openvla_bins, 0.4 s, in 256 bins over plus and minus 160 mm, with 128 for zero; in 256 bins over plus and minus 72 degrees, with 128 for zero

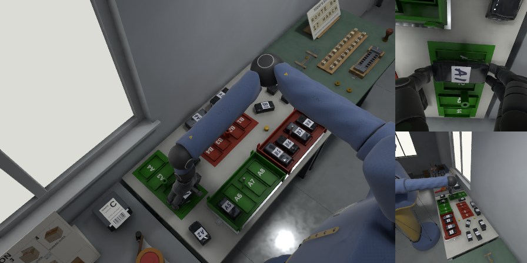R -55 268 1428, -3 48 88, -69 63 -37, 115, tips 0 -70 177, 15 67 178, -15 67 178. Base. Camera 1402, -6 -53 -84

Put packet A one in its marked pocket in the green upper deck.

131 133 129 128 128 128 168 128 128 128 128 128 128 128 128 128 128 128 128
